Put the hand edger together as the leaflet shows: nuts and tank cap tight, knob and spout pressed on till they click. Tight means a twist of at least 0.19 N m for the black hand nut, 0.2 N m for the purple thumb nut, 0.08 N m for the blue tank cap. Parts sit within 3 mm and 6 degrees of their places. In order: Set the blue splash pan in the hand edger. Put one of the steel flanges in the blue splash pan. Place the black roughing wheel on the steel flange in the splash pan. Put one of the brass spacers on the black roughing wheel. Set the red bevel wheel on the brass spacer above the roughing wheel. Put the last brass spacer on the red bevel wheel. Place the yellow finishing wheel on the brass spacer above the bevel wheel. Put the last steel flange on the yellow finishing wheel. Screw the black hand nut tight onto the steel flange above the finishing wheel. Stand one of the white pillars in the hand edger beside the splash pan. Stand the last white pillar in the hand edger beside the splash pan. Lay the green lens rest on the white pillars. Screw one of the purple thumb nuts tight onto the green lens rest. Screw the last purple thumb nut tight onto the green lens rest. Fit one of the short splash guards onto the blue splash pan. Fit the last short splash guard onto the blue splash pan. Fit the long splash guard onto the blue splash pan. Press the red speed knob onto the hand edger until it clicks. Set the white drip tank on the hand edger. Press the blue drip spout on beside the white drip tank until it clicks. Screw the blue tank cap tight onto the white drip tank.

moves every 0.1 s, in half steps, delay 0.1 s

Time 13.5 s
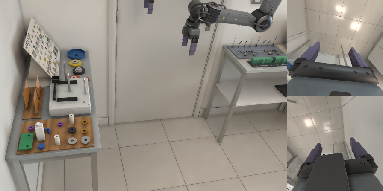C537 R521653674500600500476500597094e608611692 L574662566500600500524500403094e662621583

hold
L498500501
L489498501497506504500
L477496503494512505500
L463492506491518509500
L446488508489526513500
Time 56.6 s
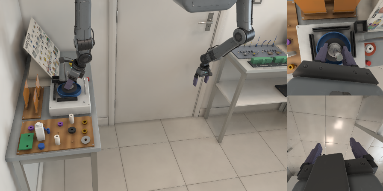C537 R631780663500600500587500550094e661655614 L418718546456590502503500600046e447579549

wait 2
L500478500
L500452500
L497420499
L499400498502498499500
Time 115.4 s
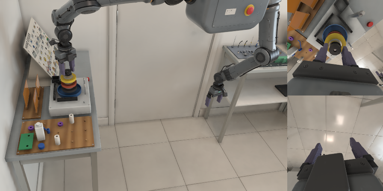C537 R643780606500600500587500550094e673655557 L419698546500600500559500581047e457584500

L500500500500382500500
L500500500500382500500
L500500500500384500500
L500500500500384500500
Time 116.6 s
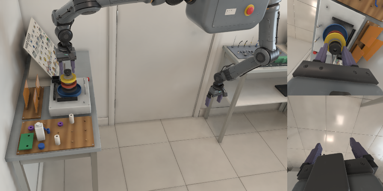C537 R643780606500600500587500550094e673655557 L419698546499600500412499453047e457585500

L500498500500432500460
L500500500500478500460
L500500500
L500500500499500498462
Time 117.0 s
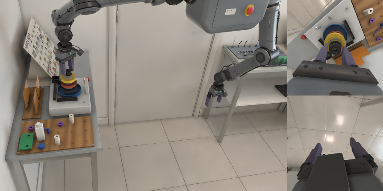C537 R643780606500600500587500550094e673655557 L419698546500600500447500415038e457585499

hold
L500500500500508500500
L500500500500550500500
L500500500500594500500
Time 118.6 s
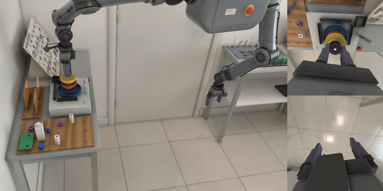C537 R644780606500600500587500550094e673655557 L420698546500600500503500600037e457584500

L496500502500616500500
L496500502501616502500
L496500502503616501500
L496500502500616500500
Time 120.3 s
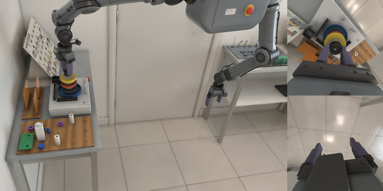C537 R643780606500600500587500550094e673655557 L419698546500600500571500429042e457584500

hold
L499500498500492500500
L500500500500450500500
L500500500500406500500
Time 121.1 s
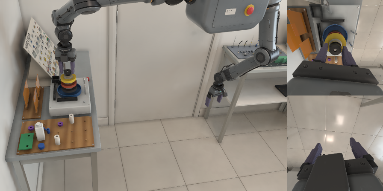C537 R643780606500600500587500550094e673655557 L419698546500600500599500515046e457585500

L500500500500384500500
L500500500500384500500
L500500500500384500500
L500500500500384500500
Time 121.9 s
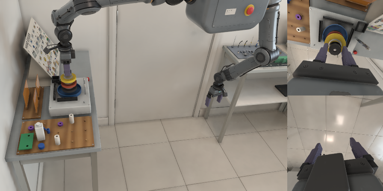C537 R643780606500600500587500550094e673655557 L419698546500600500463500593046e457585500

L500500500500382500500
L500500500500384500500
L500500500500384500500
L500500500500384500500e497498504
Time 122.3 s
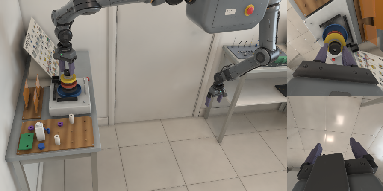C537 R643780606500600500587500550094e673655557 L419698546500600500404500529046e457585499

L500500500500384500500
L500498500500384500500
L502500499499384498500
L500502500500392500460
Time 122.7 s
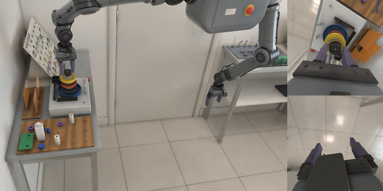C537 R643780606500600500587500550094e674655557 L420698546500600500418500443046e457585500

L500500500500432500460
L500500500500478500460
hold
hold
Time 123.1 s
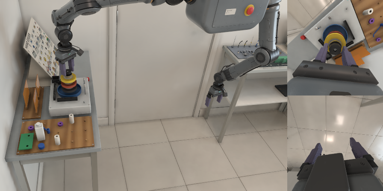C537 R643780606500600500587500550094e674655557 L419698546500600500447500415040e457585500

L500500500500500500464
L500500500500508500500
L500500500500550500500
L500500500500594500500
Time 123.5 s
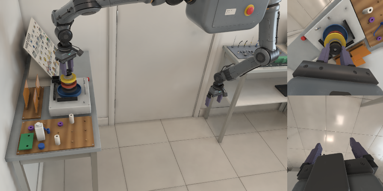C537 R643780606500600500587500550094e674655557 L419698546500600500440500420035e457585500

L500500500500612500500
L500500500500616500500
L500500500500616500500
L500500500500616500500
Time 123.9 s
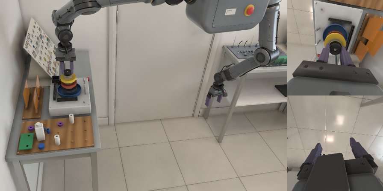C537 R644780606500600500587500550094e674655557 L420698546500600500400500492035e457585500

L499500498500618500500
L497500499500616500500
L497500499500616500500
L497500499500616500500
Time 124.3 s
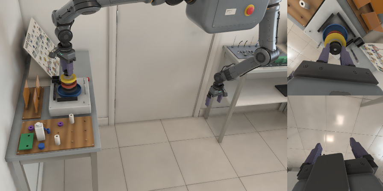C537 R644780606500600500587500550094e674655557 L420698546500600500432500573035e457585500

L497500499500616500500
L498500501500616500500
L498500501501616502500
L498500501501618502500
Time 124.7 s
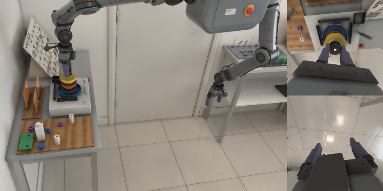C537 R644780606500600500587500550094e674655557 L420698546501600500514500599035e457585500

L498500501501618502500
L498500501500616500500
L498500501500616500500
L498500501501616502500
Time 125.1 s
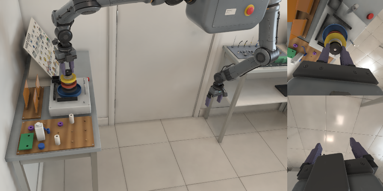C537 R644780606500600500587500550094e673655557 L420698546500600500586500550035e457585500

L498500501501616502500
L499500503500618500500
L499500503500618500500
L499500503501608502500
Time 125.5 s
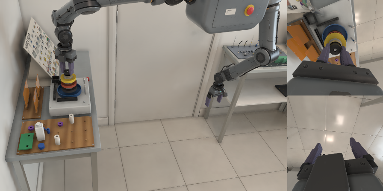C537 R643780606500600500587500550094e674655557 L420698546500600500593500464035e457585500

L499500503500566500500
L499500503502522499500
hold
L499500503500500500500
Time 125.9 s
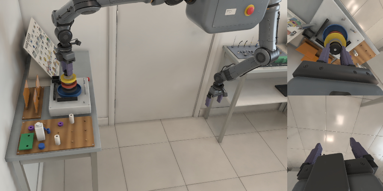C537 R644780606500600500587500550094e674655557 L420698546500600500571500430035e457585500

hold
hold
L501500502501500502511
hold
hold
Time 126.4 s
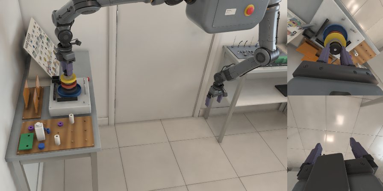C537 R643780606500600500587500550094e674655557 L419698546499600500571500429035e457584500

hold
L499500498500492500500
L499500498500450500500
L500500500500406500500
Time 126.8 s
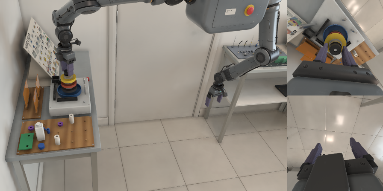C537 R643780606500600500587500550094e674655557 L419698546499600500576500435046e457584500

L500500500502388499500
L500500500502384499500
L499500498500382500500
L500500500500384500500
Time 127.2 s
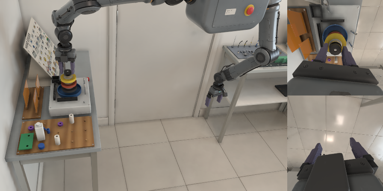C537 R643780606500600500587500550094e674655557 L419698546500600500599500515046e457584500

L501500502500384500500
L500500500500384500500
L500500500500384500500
L500500500500384500500
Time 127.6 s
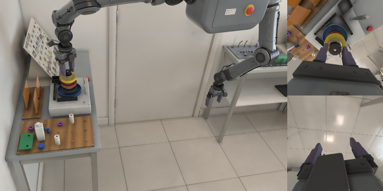C537 R643780606500600500587500550094e674655557 L420698546500600500550500587046e457585500

L500500500500384500500
L499500498500384500500
L500500500500384500500
L500500500500384500500
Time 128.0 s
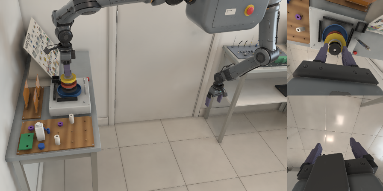C537 R643780606500600500587500550094e674655557 L419698546500600500463500593046e457585500

L500500500500382500500
L500500500500382500500
L500500500502384499500
L500500500502384499500
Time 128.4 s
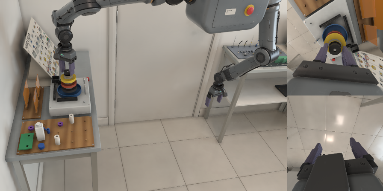C537 R643780606500600500587500550094e674655557 L419698546499600500404500529046e457586500

L500500500500384500500
L500500500500384500500e497496504
L500500500499384498500
L498498501500392500460
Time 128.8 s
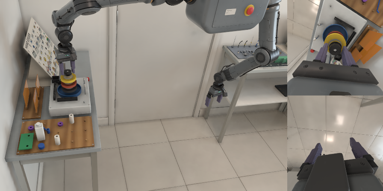C537 R643780606500600500587500550094e674655557 L419698546500600500418500443046e457585500

L502500499500434500460
L502500499500478500460
L500500500500496500500
hold
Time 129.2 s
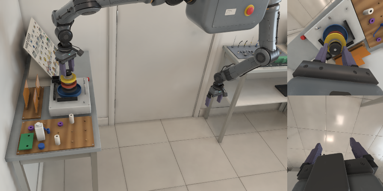C537 R643780606500600500587500550094e674655557 L420698546500600500447500415046e457585500

L500500500500500500460
hold
hold
L500500500500508500500
L500500500500550500500
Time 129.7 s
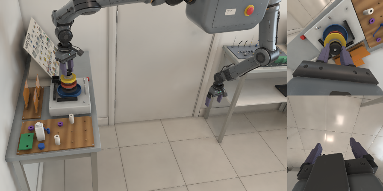C537 R643780606500600500587500550094e674655557 L419698546500600500447500415036e457585500

L500500500500594500500
L500500500500612500500
L500500500500614500500
L500500500500614500500
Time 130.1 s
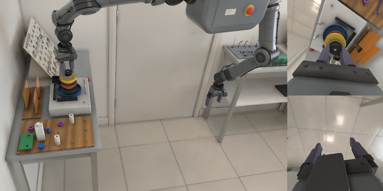C537 R643780606500600500587500550094e674655557 L420698546500600500409500459036e457585500

L500500500500614500500
L500500500500614500500
L497500499500616500500
L497500499500616500500
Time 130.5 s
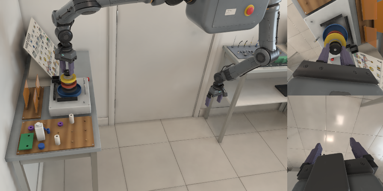C537 R643780606500600500587500550094e674655557 L420698546500600500410500544036e457585500

L497500499500614500500
L497500499500614500500
L498500501500616500500
L498500501500616500500
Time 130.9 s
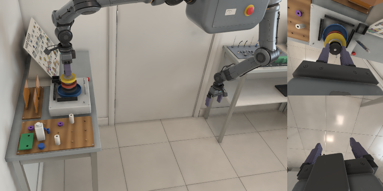C537 R644780606500600500587500550094e674655557 L420698546500600500478500597036e457585500

L498500501501614502500
L498500501501614502500
L498500501500614500500
L498500501500616500500
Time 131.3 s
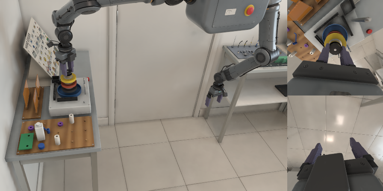C537 R644780606500600500587500550094e674655557 L420698546500600500561500579036e457584500

L498500501501616502500
L498500501500614500500
L499500503500614500500
L499500503500616500500
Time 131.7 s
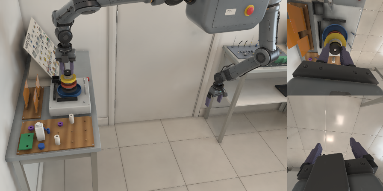C537 R644780606500600500587500550094e674655557 L420698546500600500600500503036e457585500

L498500501500608500500
L498500501501566502500
L498500501500524500500
L497500499500506500500
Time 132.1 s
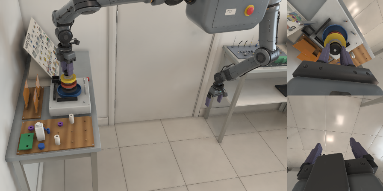C537 R644780606500600500587500550094e674655557 L420698546500600500577500437035e457585500

hold
L497500499500506500500
L497500499500522500500
L497500499501536502500
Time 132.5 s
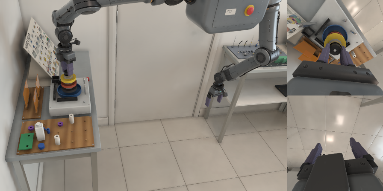C537 R644780606500600500587500550094e674655557 L420698546500600500576500435035e457585500

L498500501501528502500
L498500501500514500500
hold
hold
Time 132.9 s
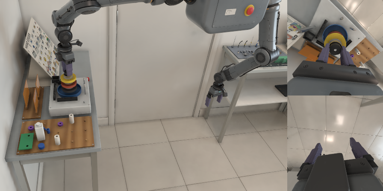C537 R644780606500600500587500550094e674655557 L420698546500600500564500423037e457585500

L498500501500502500510
hold
hold
hold
hold
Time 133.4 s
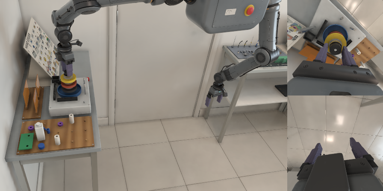C537 R643780606500600500587500550094e674655557 L419698546500600500563500422047e457585500

hold
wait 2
L502478499
L503456494500496500500
L503452480500486500500
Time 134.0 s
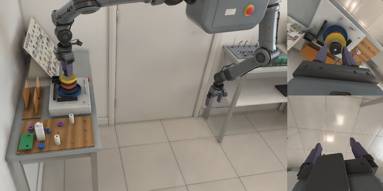C537 R644780606500600500587500550094e674655557 L420697546500600500563500422047e457583500

L508464464500476500491
L516498444500462500500
L519532424500448500500
L523560415500442500500
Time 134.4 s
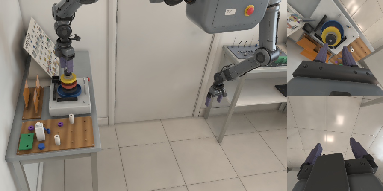C537 R643780606500600500587500550094e674655557 L421690538500600500576500435047e458572495

L523576411500440500500
L524584413500440500500
L522584414501440502500
L522584416501440502500
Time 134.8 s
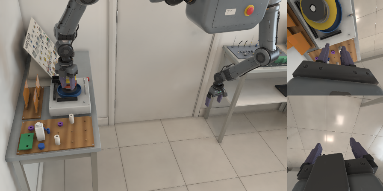C537 R643780606500600500587500550094e674655557 L427706519500600500597500476038e459573494

L520578422500444500500
L515560438500458500500
L512542458501472502500
L505522479501486502500
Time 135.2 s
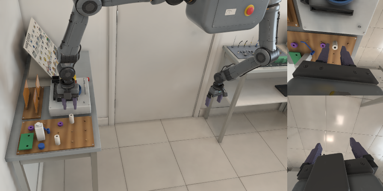C537 R644780606500600500587500550094e674655557 L431723502500600500599500516038e459583494

L501506493
L500498500498500501500
L500498500
L498500501500500500500
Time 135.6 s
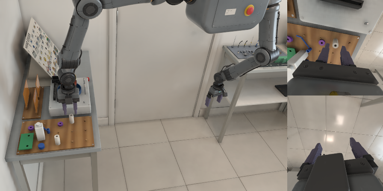C537 R643780606500600500587500550094e674655557 L432725499500600500597500523038e459585494

hold
L501504502
L503518501
L501532502
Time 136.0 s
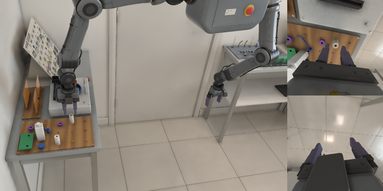C537 R643780606500600500587500550094e674655557 L431726500500600500597500523038e459585494

L501538502
L501536502
L500522500
L500506500500500500500
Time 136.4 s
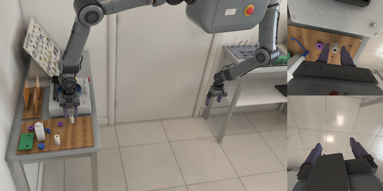C537 R643780606500600500587500550094e674655557 L432733500500600500597500523038e460593495

hold
L500500500500500500462
hold
hold
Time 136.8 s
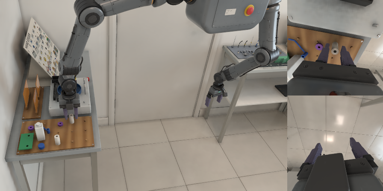C537 R643780606500600500587500550094e674655557 L432734500500600500597500523038e460594496

hold
hold
hold
hold
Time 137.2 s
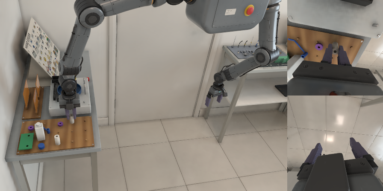C537 R643780606500600500587500550094e674655557 L432734500500600500597500523021e460594496

hold
L499478503
L501452511
L501430536
L504420563
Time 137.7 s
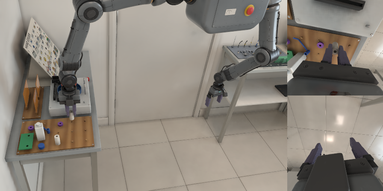C537 R643780606500600500587500550094e674655557 L432727502499600500597501523021e460589495

L509422586
L512430600
L511440607
L510446610501498497500
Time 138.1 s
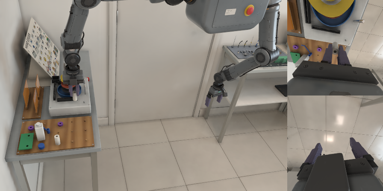C537 R643780606500600500587500550094e674655557 L434710522499600500597500523021e459575494

L511450612
L511456612
L511470607
L509486595
